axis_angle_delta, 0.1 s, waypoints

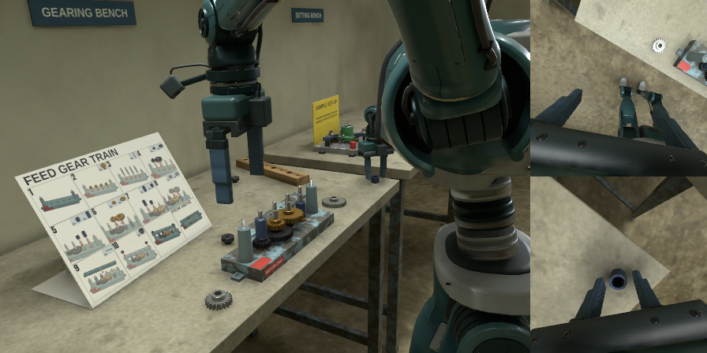R 222 -657 26, 0 0 -100, -83 -56 0, 43. L 324 261 307, 0 0 -100, 0 -100 0, 110. Base. Camera 97 792 492, 32 -90 -30, -94 -32 -6

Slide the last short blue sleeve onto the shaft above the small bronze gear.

right position: 0.0 0.0 -0.1; rotation: -0.04 0.98 -0.18 0.3; gripper: 0.4
left position: 0.0 0.0 0.0
base: 0.0 0.1 0.0
